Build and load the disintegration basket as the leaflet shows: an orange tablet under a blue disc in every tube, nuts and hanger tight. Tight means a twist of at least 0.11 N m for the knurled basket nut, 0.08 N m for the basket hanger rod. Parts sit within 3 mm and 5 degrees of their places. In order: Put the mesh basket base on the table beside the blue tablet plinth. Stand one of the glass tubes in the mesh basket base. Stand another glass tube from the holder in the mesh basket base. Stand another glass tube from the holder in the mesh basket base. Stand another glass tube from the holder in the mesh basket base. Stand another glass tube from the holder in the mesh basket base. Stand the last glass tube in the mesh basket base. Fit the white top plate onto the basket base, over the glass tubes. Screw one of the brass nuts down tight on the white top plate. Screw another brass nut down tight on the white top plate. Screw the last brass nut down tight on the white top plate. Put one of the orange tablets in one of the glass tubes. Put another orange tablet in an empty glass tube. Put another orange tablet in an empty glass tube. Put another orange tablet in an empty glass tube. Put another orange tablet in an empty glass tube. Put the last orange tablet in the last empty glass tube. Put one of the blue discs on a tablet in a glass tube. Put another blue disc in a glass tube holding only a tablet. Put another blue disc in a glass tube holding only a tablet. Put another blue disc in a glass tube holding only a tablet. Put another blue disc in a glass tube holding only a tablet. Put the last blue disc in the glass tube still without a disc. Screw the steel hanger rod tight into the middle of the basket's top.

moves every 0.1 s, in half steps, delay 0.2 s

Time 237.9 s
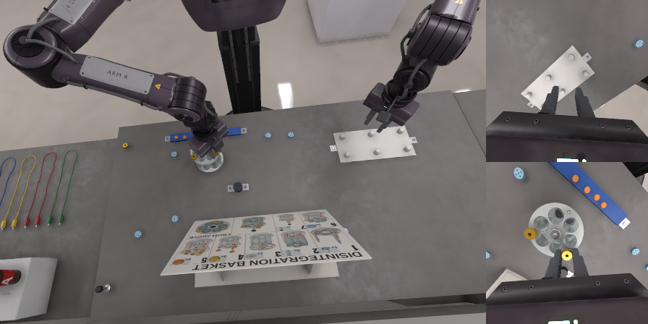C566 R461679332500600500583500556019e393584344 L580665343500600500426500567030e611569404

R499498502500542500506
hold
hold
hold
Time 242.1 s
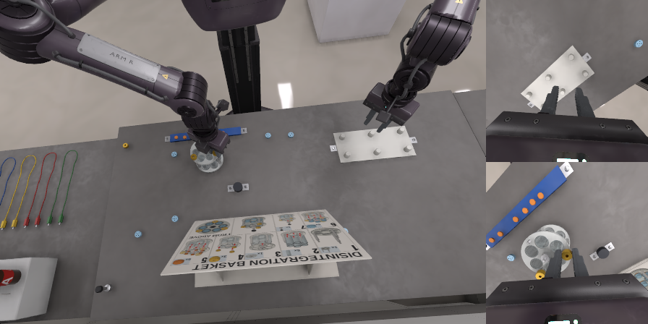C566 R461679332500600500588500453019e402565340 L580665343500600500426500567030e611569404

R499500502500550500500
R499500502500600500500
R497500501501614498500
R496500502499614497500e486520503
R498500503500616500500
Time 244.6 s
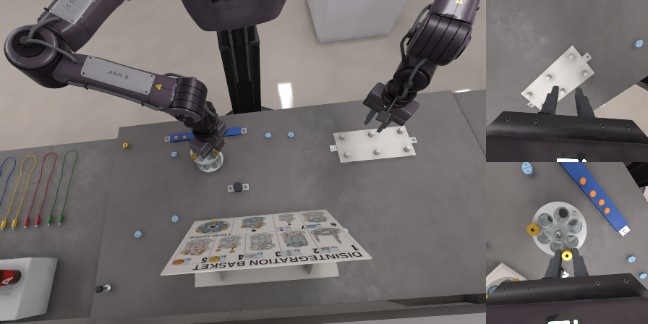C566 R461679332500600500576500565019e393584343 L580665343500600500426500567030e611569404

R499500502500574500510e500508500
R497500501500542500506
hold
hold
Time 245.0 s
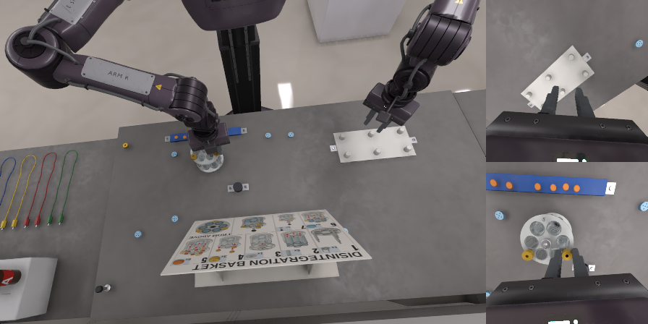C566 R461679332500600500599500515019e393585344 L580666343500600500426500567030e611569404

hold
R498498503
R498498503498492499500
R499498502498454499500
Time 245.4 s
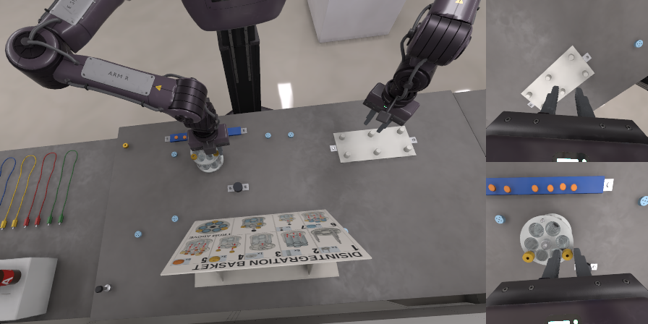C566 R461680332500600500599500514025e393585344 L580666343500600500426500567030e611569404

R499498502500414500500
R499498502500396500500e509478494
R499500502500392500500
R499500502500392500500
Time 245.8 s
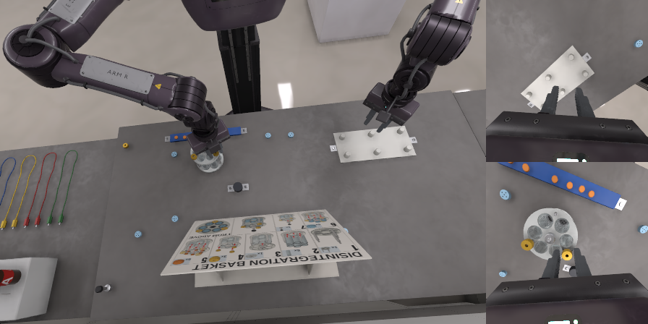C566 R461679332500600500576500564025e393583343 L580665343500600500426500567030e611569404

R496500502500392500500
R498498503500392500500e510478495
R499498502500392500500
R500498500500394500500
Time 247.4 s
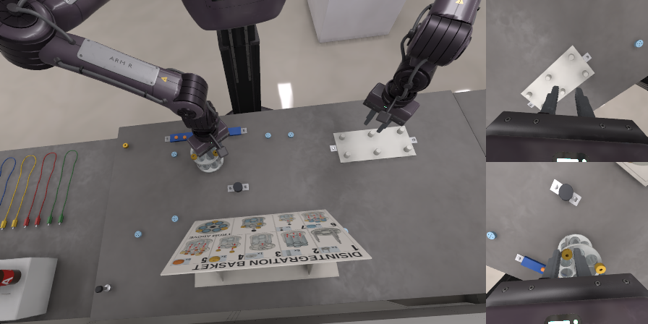C566 R461680332500600500429500429025e400569340 L580666343500600500426500567030e611568404

R499498502500394500500
R496500502500394500500e500502500
R498500503500392500500
R499498502500392500500
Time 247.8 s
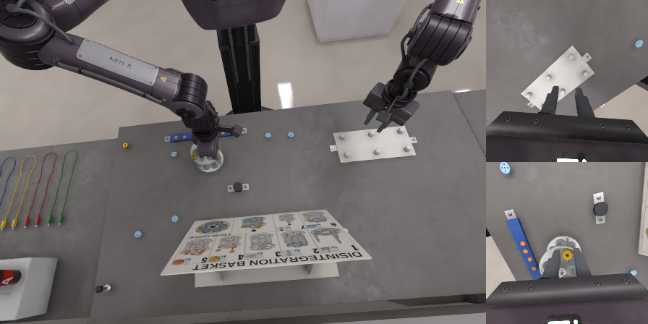C566 R461679332500600500515500401025e399569341 L580666343500600500426500567030e611568404

R500498500500396500491
R496500502500412500500
R497498501500432500500
R499498502500462500500
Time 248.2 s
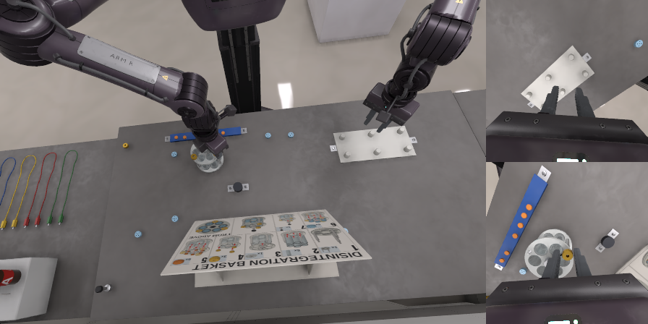C566 R461679332500600500579500439025e402566340 L580666343500600500426500567030e611568404

hold
hold
R497500501500500500495
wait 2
R497500501500546500500
R497500501500592500500
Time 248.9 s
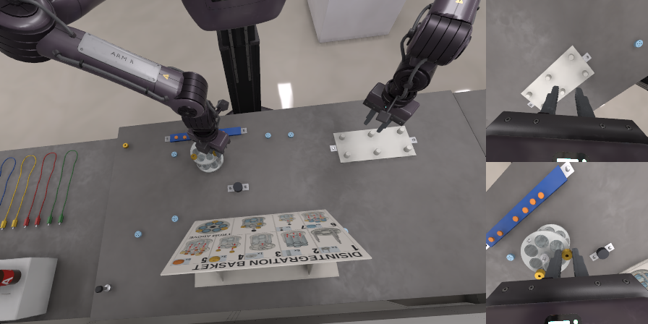C566 R461679332500600500589500454019e402565340 L580665343500600500426500567030e611568404

R496500502500606500500
R498500503498608499500
R498500503498608499500
R498500503500606500500
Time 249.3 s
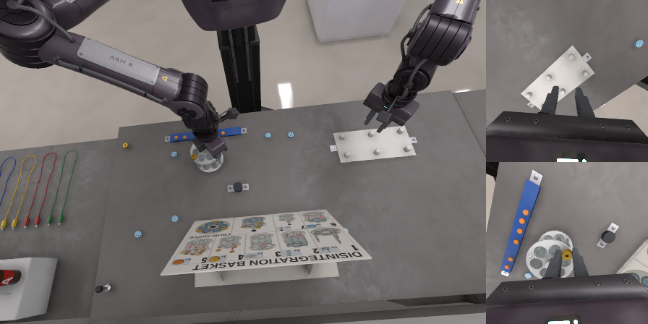C566 R461679332500600500542500409019e399570341 L580666343500600500426500567030e611568404

R498500503500606500500e492518502
R498500503500608500500
R498500503500608500500
R498500503501608498500
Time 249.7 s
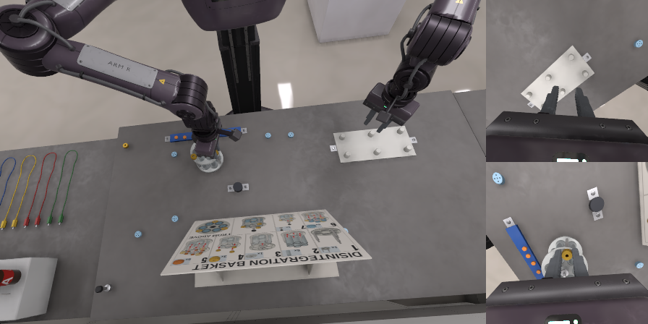C566 R461679332500600500471500404019e397574341 L580665343500600500426500567030e611568404

R498500503501608498500e493516503
R499500502500606500500
R497500501500606500500
R499500502500608500500
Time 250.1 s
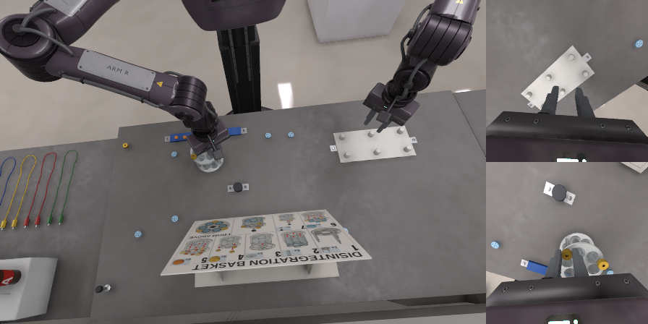C566 R461679332500600500409500458019e395578342 L580665343500600500426500567030e611568404

R499500502500608500500
R499500502500608500500e499516502
R499500502500608500500
R499500502500608500500e500506500
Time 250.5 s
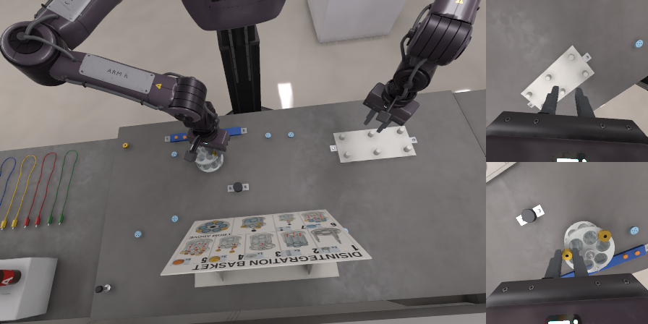C566 R461679332500600500408500538019e393583343 L580666343500600500426500567030e611568404

R499500502500606500500e505492496
R499500502500606500500
R499500502500608500500
R499500502501608498500e503498499
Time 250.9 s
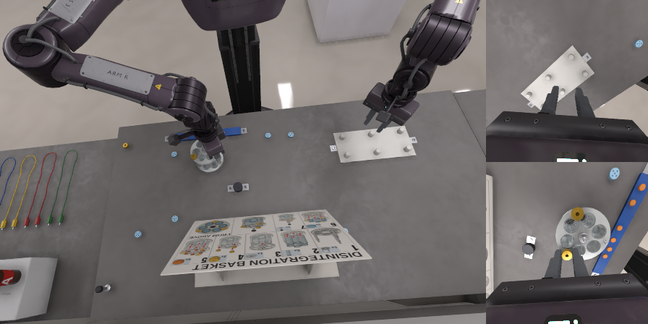C566 R461679332500600500466500594019e393584343 L580666343500600500426500567030e611568404

R499500502501608498500e504492498
R499500502500608500500
R499500502500606500500e504498498
R499500502500604500500e505490496
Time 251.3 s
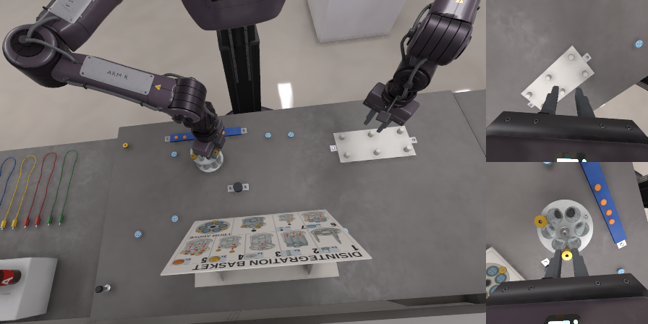C566 R461680332500600500556500583019e393585344 L580666343500600500426500567030e611568404

R499500502500588500500
R499500502500568500510
R498500503500538500506
hold
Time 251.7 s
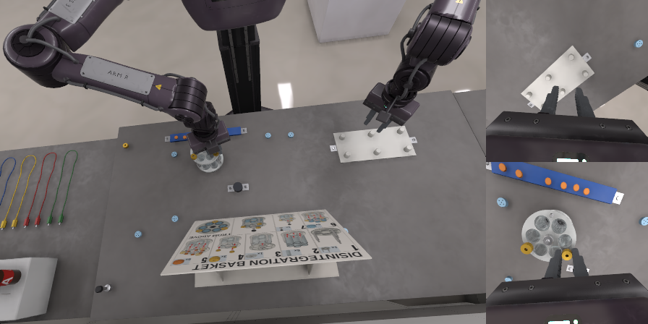C566 R461680332500600500595500531019e393585344 L580665343500600500426500567030e611568404

hold
R499498502
hold
R497498501500492500500
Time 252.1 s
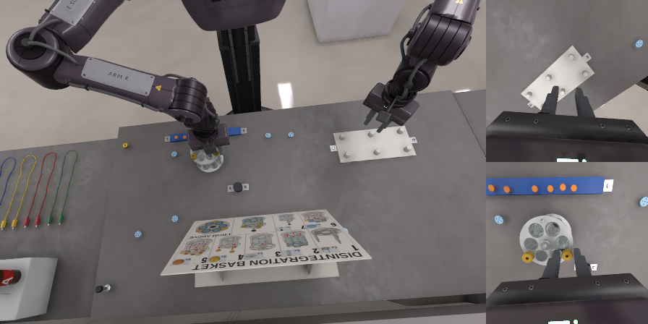C566 R461680332500600500599500515025e393586344 L580666343500600500426500567030e611568404

R497498501500452500500
R499500502498410499500e505484496
R499500502498392499500
R498498503500388500500
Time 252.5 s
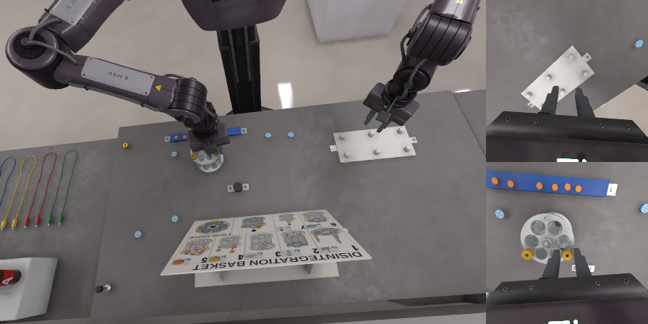C566 R461680332500600500592500540025e393584343 L580665343500600500426500567030e611568404

R499498502500388500500e509478494
R499498502500388500500
R499498502500388500500
R497498501500390500500e511482493
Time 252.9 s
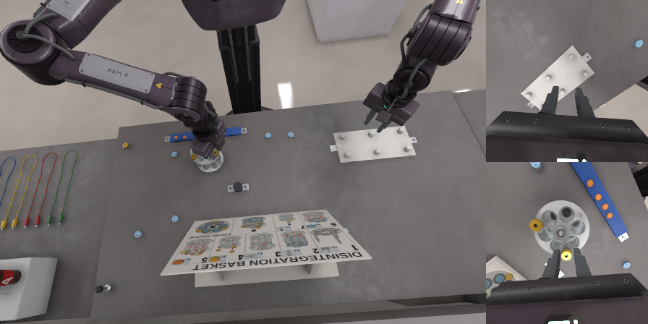C566 R461680332500600500540500592025e394581343 L580666343500600500426500567030e611568404

R497498501500388500500
R498498503498388499500
R498498503498388499500e512478496
R497498501500388500500
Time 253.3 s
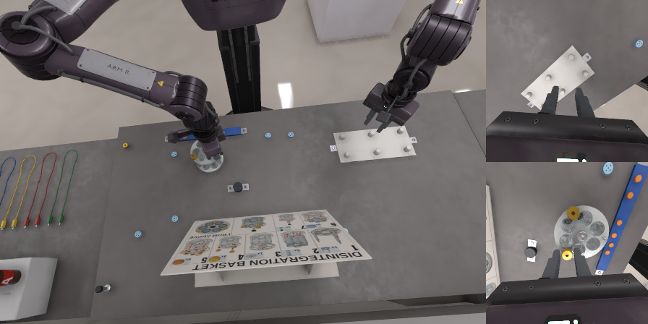C566 R461679332500600500446500584025e396576342 L580666343500600500426500567030e611568404

R499498502500388500500
R499500502500388500500e515476495
R499500502500388500500
R499498502498390499500e503494499
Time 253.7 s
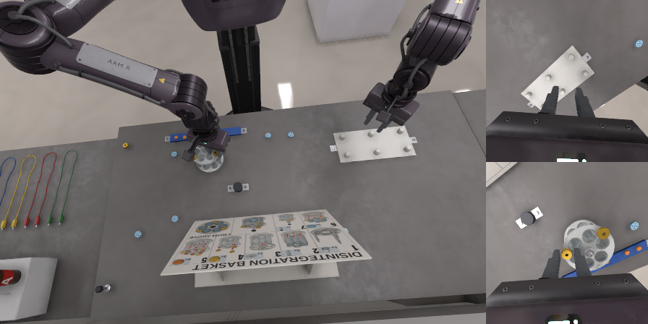C566 R461679332500600500403500524025e398572341 L580665343500600500426500567030e611569404

R498498503498388499500
R496498502500388500500e503504499
R497498501500388500500
R499500502500388500500e498504499
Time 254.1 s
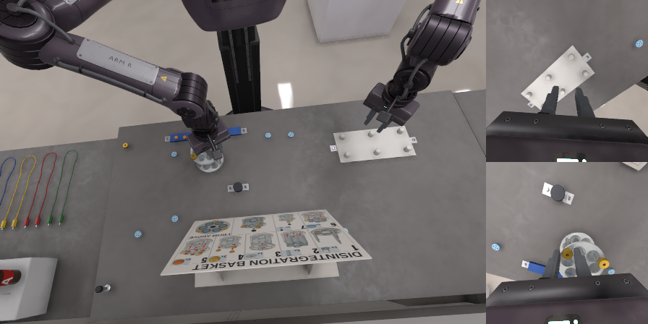C566 R461679333500600500419500442025e400568341 L580666343500600500426500567030e611569404

R499498502500388500500
R497500501500392500475e504498498
R499498502500408500500e496508500
R498498503500430500500
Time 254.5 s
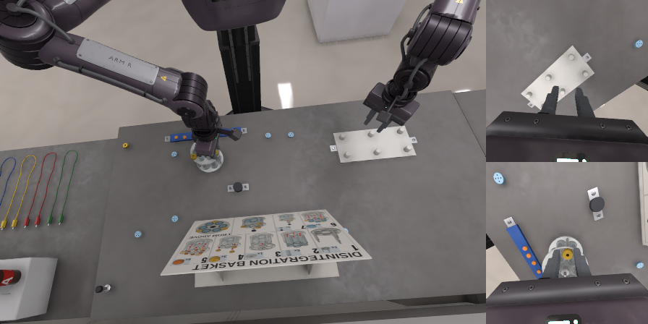C566 R461679332500600500502500400025e400568340 L580666343500600500426500567030e611568404

R497500501500460500500
hold
hold
hold
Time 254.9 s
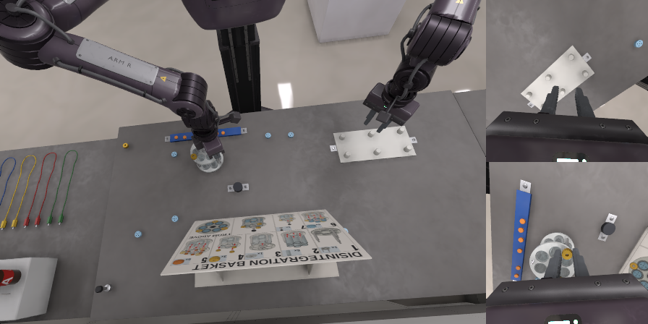C566 R461679332500600500544500410019e400569340 L580666343500600500426500567030e611568404

hold
R498500503500544500500
R498500503500590500500
R498500503501602498500
R498500503501602498500
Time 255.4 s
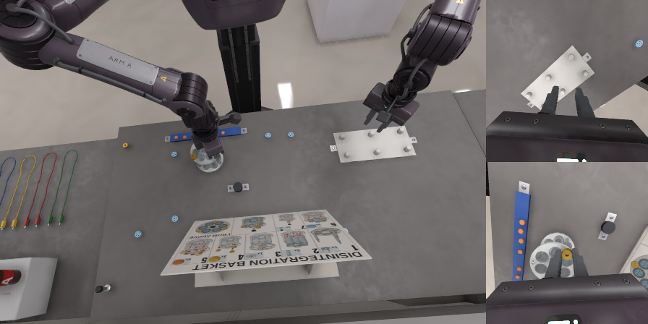C566 R461679332500600500522500402018e398571341 L580666343500600500426500567030e611568403

R498500503500604500500
R498500503500604500500e496516502 Le497500493
R497500501500604500500
R497500501500604500500
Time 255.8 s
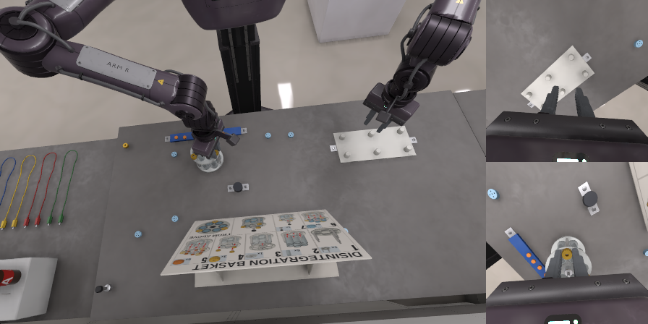C566 R461679332500600500445500416018e396576342 L580666343500600500426500567030e611568404

R497500501500604500500
R499500502500604500500
R499500502500604500500e500512500
R499500502500604500500
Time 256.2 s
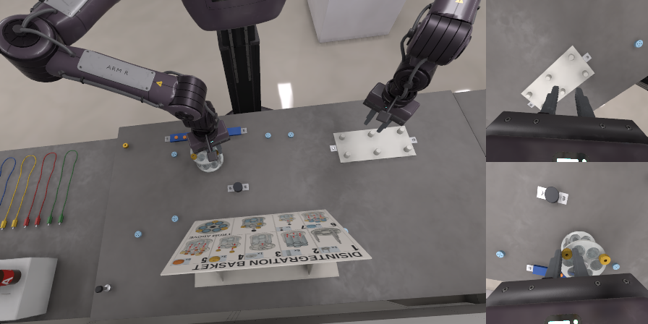C566 R461679332500600500402500481018e394580343 L580665343500600500426500567030e611568404

R499500502500602500500
R499500502500602500500
R499502502500604500500
R499504502500604500500e504500498
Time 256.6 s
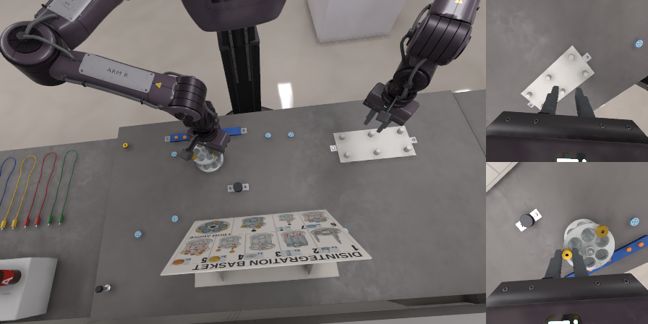C566 R461679332500600500418500557018e393584343 L580665343500600500426500567030e611568404

R499506502500604500500e505492496
R499508502500600500500
R499508502500586500500
R499508502501570498500e499510502
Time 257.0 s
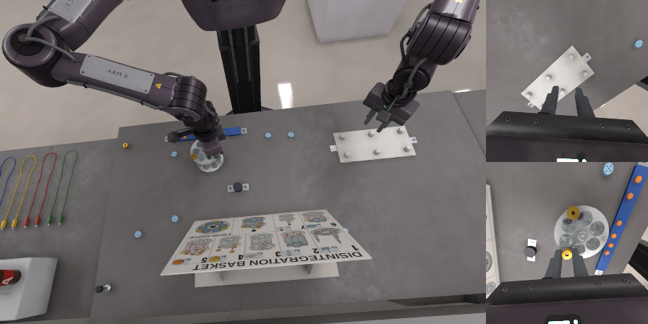C566 R461679332500600500475500597018e393584343 L580665343500600500426500567030e611568404

R499508502501562498500e504494498
R499508502500560500500e505492496
R499510502500560500500e504502498
R499510502500560500500
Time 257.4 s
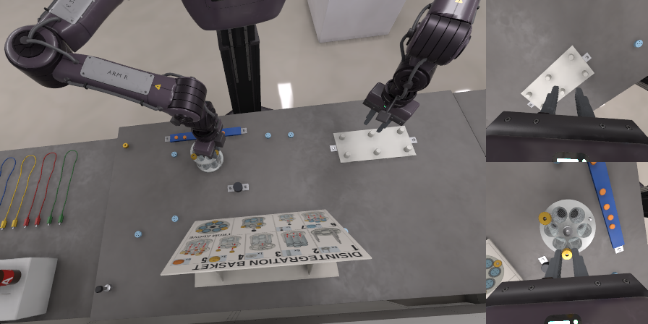C566 R461679332500600500532500595018e393584344 L580665343500600500426500567030e611568403

R496510502500562500500
R496512502500558500500e500506500
R496512502500534500500e504500498
R496510502500512500500e504500498
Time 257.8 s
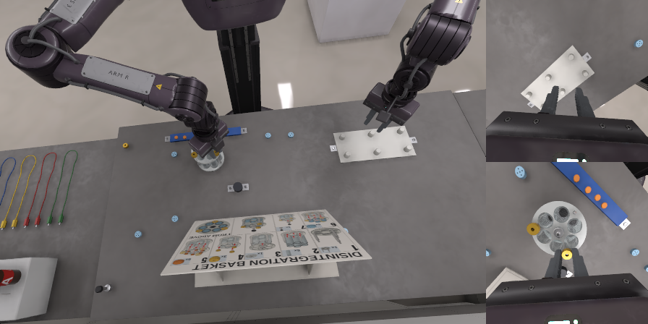C566 R461679332500600500575500566018e393585344 L580666343500600500426500567030e611568403

hold
hold
R495504504
R495500504500500500510
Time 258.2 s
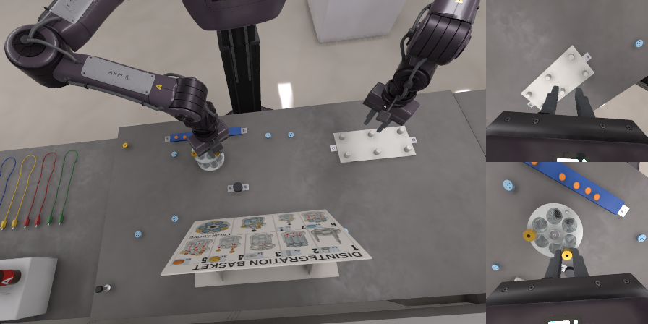C566 R461680332500600500582500558018e393585343 L580666343500600500426500567030e611568403

R495498504500500500509
hold
hold
hold
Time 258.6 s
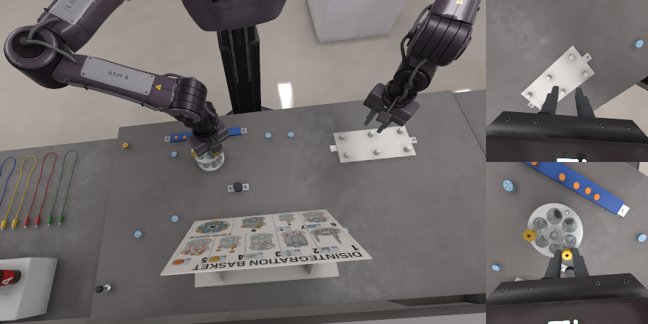C566 R461680332500600500582500557028e393585344 L580666343500600500426500567030e611568404

R499488502
R494474501500496500500e498476499
R469462508500478500500e474456512
R437460517500456500506e447458531
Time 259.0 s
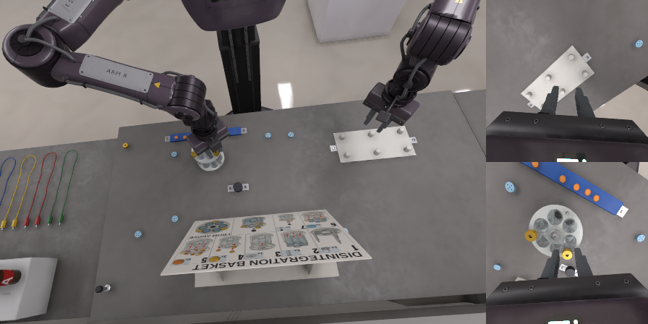C566 R460677332500600500581500558027e392582344 L580665343500600500426500567030e611568404

R407484524500434500500e424480553
R386512527500420500500e411494574
R380526528500416500500
R383526528500416500500
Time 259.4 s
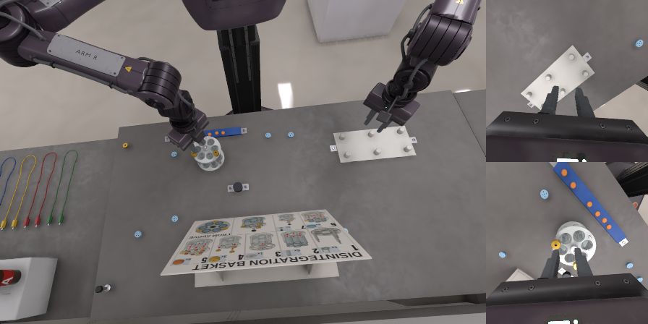C566 R442673337500600500546500589027e376576356 L580666343500600500426500567030e611568404

R387526528502418501500
R390526527499420502500
R391524526499420502500
R390524527500420500500
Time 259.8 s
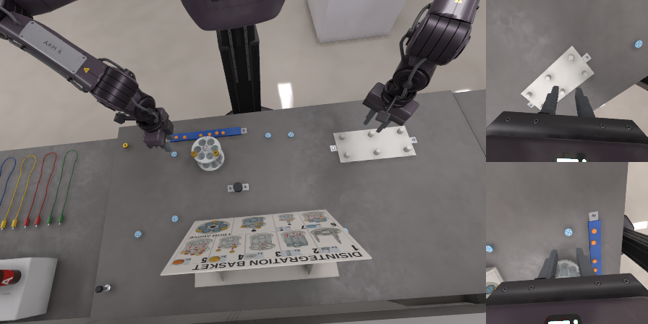C566 R419679342501600500492500600033e363578373 L580665343500600500426500567030e611568404

R390526527500420500500
R390526527499420502500
R391524526499420502500
R393522527500420500500
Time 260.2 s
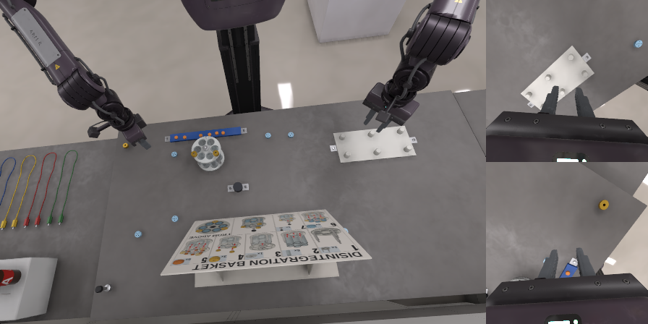C566 R392685349501600500431500572033e354580402 L580665343500600500426500567030e611568403

R405520523500430500500
R434514515499450502500
R462506511499470502500
R484502506500486500500
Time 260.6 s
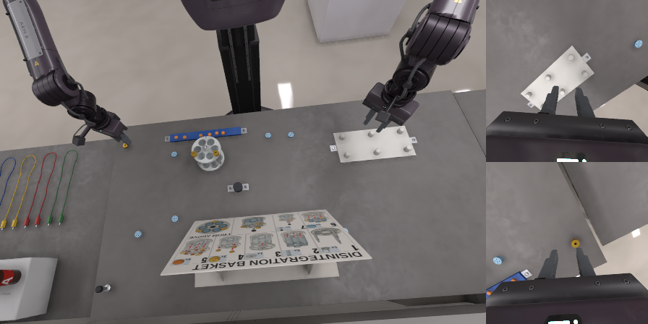C566 R371690353500600500404500529033e353579412 L580665343500600500426500567030e611568403

hold
hold
R502498501
hold
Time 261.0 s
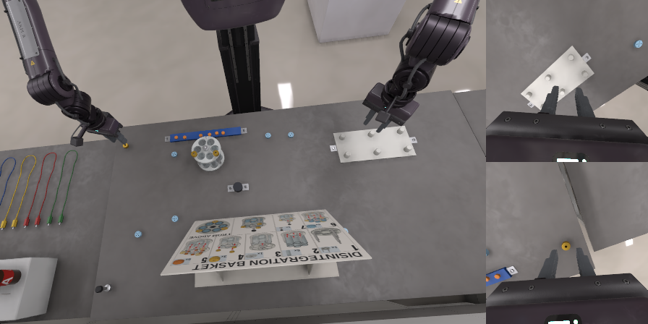C566 R369690354500600501403500523033e354579413 L580665343500600500426500567030e611568403

hold
R503498502
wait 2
R502508501
R502520501
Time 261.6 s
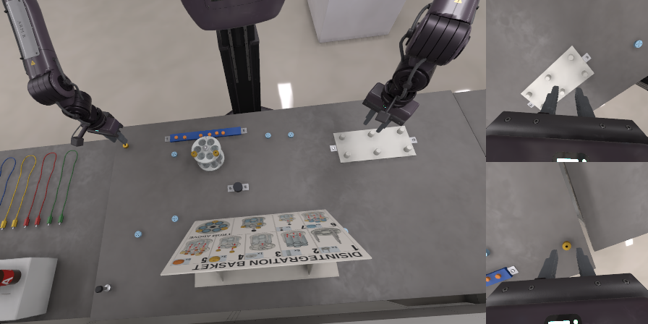C566 R370690354500600501403500523033e354579413 L580665343500600500426500567030e611568403

R501532503
R501540503
R501532503497500501500
R501520503
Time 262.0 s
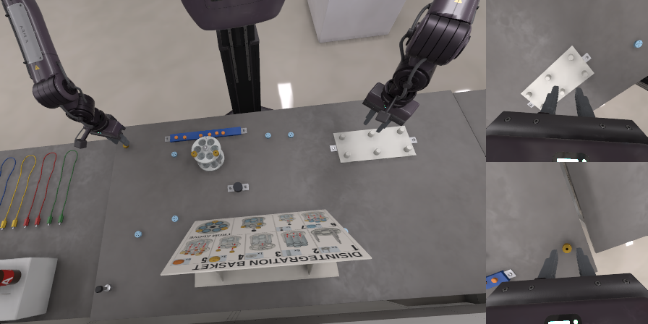C566 R370696354500600501403500523033e353579408 L580665343500600500426500567030e611568403

R501508503
hold
hold
R502498501500500500482
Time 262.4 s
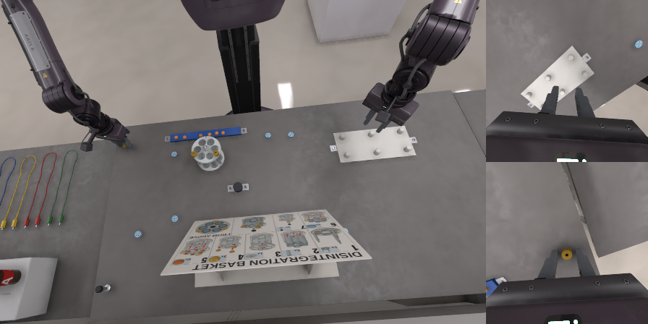C566 R370700354500600500403500523033e353579406 L580665343500600500426500567030e611568403

hold
hold
hold
hold
hold
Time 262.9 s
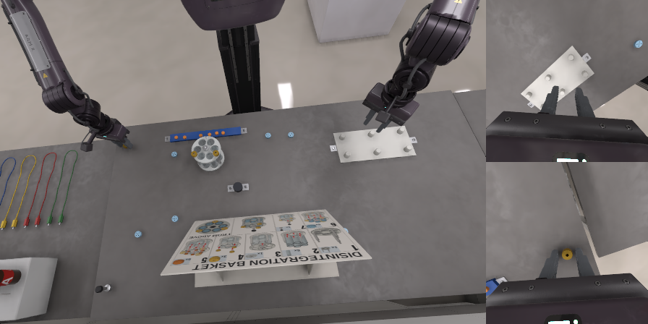C566 R370700354500600500403500523024e354579406 L580665343500600500426500567030e611568403

hold
R499498502500500500495
hold
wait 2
R509486501500496500500
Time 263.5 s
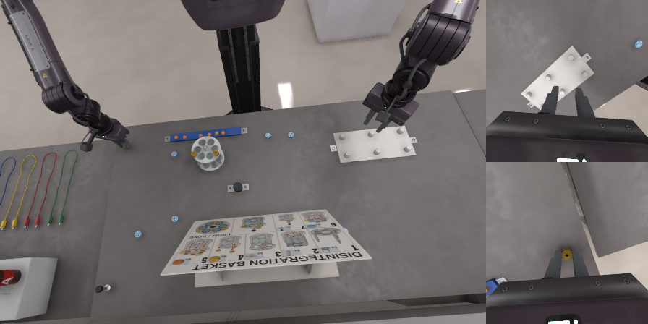C566 R370700354500600500403500523019e354579406 L580665343500600500426500567030e611568403

R523470501500486500500
R558460499500462500500
R589456497500438500500
R609458496500424500500
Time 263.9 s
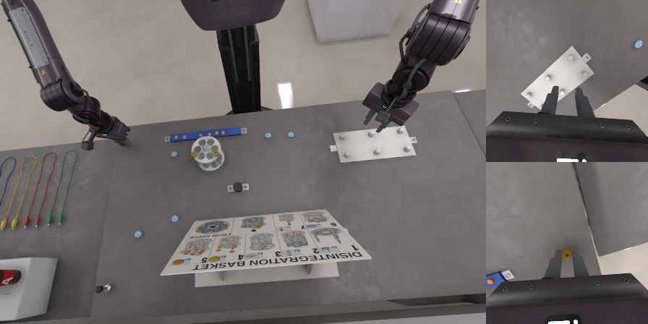C566 R376695353501600500400501509019e353579408 L580665343500600500426500567030e611568403

R617462494500420500500
R620462493502418501500
R619462495500416500500
R617462494500416500500
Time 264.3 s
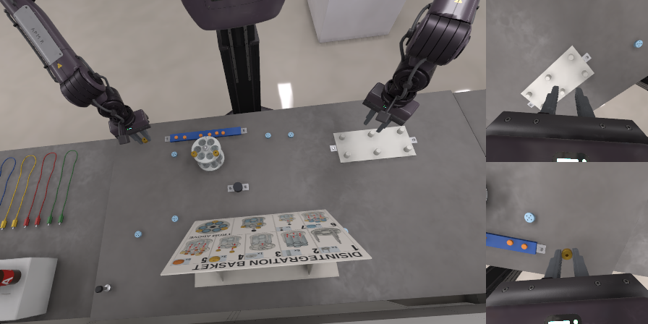C566 R402686351500600500414500450019e355580396 L580665343500600500426500567030e611568403

R617460494500418500500e540502385
R619460492500418500500
R617462494500418500500
R615468495500422500500
